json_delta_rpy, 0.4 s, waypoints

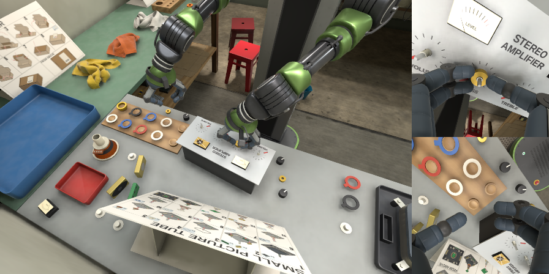R 480 -235 166, 0 0 -100, -86 52 0, 34, tips 0 -26 129, 12 25 131, -12 25 130. L 482 42 119, -1 1 -100, 38 -93 -1, 14, tips 0 16 128, 12 -15 130, -12 -16 130. Base. Camera 854 176 703, -48 -33 -81, -53 85 -4

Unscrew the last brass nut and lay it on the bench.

{"right": {"position": {"x": 0.0, "y": 0.7, "z": -0.2}, "thumb": {"thumb_x": 0.0, "thumb_y": -0.1, "thumb_z": -0.1}, "index": {"index_x": 0.0, "index_y": 0.0, "index_z": -0.1}, "middle": {"middle_x": 0.0, "middle_y": 0.1, "middle_z": -0.1}}, "left": {"position": {"x": 0.1, "y": 0.0, "z": -0.2}, "rotation": {"roll": -0.5, "pitch": -0.1, "yaw": -56.8}, "grip": 0.21, "thumb": {"thumb_x": 0.0, "thumb_y": 7.6, "thumb_z": 1.1}, "index": {"index_x": 0.0, "index_y": -5.0, "index_z": 0.0}, "middle": {"middle_x": 0.0, "middle_y": -5.0, "middle_z": 0.0}}, "base": {"forward": -0.4, "left": 0.6, "turn_left": 0.1}}
